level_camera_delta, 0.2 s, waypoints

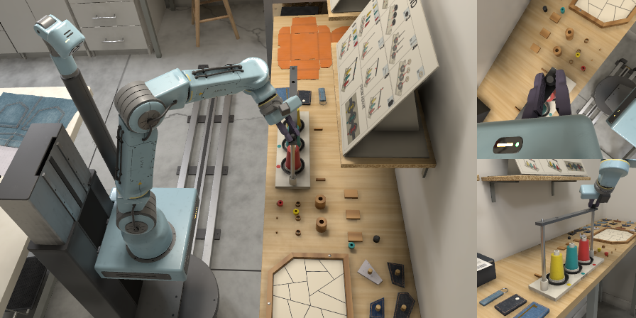R 52 929 840, 47 71 -53, -76 1 -65, 17. Base. Camera 1169, -8 77 64, 100 10 0

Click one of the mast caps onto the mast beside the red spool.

R500495501500500502483 B500500500
